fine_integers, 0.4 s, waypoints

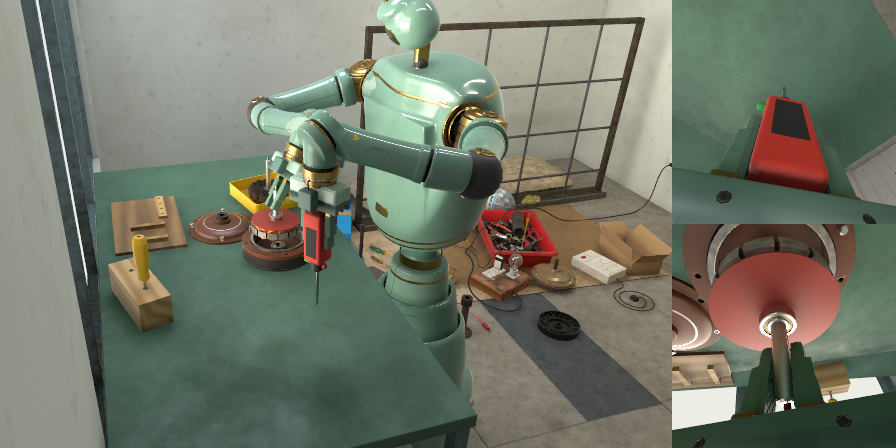R 457 -34 146, 51 7 -86, -13 99 0, 14. L 520 320 244, 0 0 -100, -40 92 0, 42. Base. Camera 1026 1250 842, -45 -76 -47, -87 49 4
45726,-3399,14556,-1765,25997,432,1426,51985,31991,24403,-6446,30697,-14,4185,0,0,0

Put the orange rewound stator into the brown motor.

45242,-3241,13979,-1770,25986,427,48,51890,31988,24547,-6444,30687,-17,3162,-2,1,1
